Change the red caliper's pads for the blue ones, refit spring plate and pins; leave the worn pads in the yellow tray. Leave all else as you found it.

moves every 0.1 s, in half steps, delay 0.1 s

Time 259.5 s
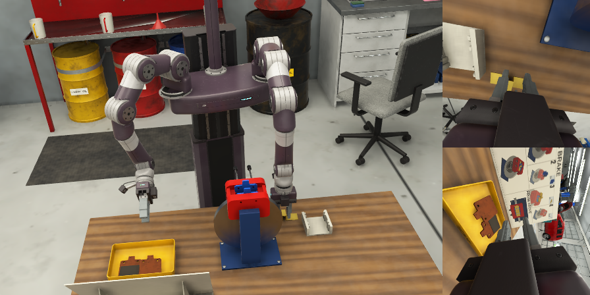C532 R412780579505542410502409458029e400689622 L543813614500600500400500497033e543686617

L510502556500504500500
L507512539
L504524519500502500500
L502526508
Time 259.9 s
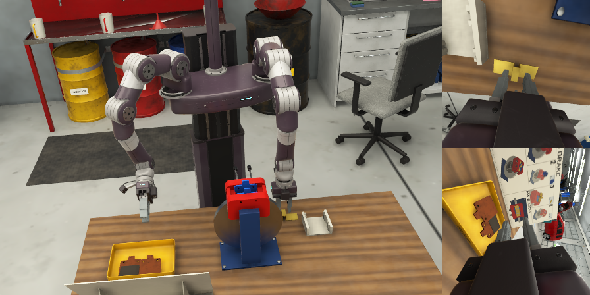C532 R412780579505542410502409458029e400689622 L545816622500600500400500499033e545689618

L502522504
L502520501
L502520501
L502512501
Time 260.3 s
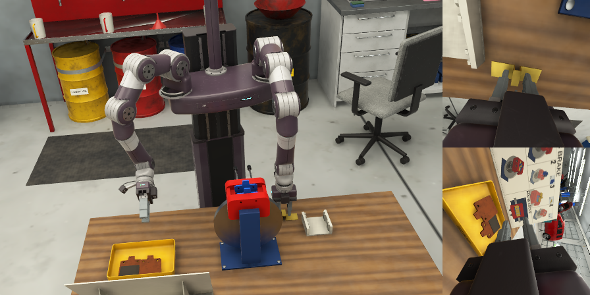C532 R412780579505542410502409458029e400689622 L545821622500600500400500499033e545694620

hold
L501498503500500500500
hold
hold
L502500501
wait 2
L502498501500500500467
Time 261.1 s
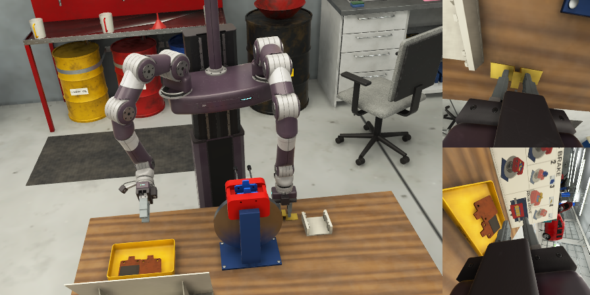C532 R412780579505542410502409458029e400689622 L545821622500600500400500499033e545694620

hold
hold
hold
L499494502
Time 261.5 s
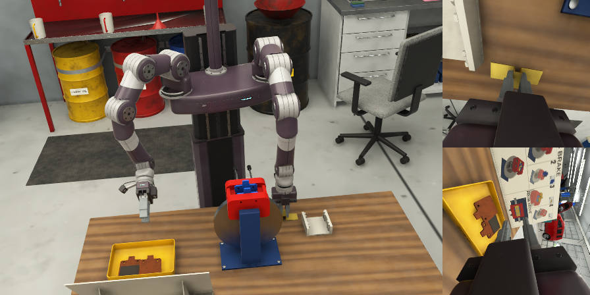C532 R412780579505542410502409458029e400689622 L545821622500600500400500499016e545694620

L499468502e502470487
L502434501e501438477
L503402495
L502380487
